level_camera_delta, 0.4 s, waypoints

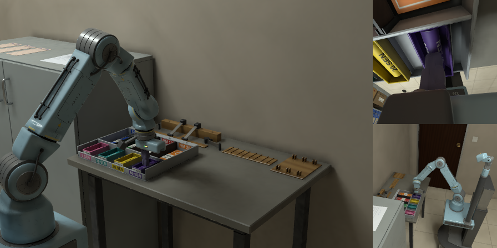R -146 680 1594, 1 100 0, 78 0 -63, 0. Base. Camera 724, 0 32 95, 100 1 0

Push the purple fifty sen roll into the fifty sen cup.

R501497496500501501501 B500500500
